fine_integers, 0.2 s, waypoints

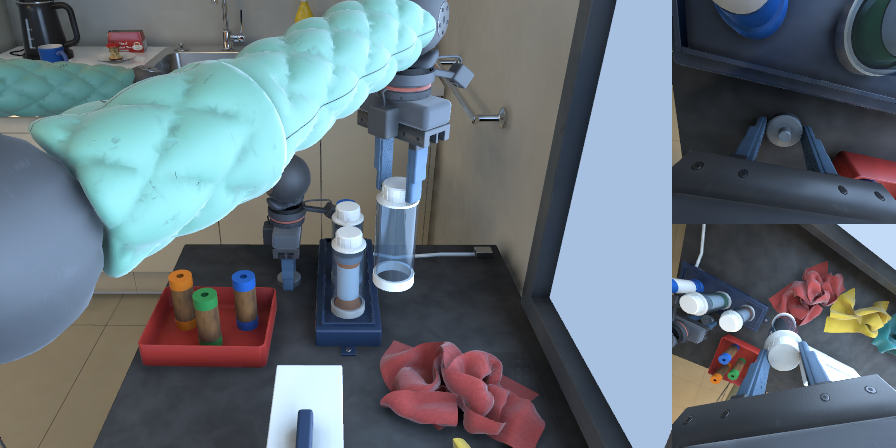R 887 -21 1104, 0 0 -100, 60 -80 0, 41. L 740 247 793, -1 0 -100, -10 -100 0, 48. Camera 743 -679 1416, 8 87 -48, 100 -9 0
88665,-2086,110434,29817,9863,11,4067,74031,24741,79302,31344,-1515,-103,4806

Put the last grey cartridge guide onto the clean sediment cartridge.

88653,-2077,110464,29814,9860,8,3090,74041,24753,79303,31339,-1379,-118,806
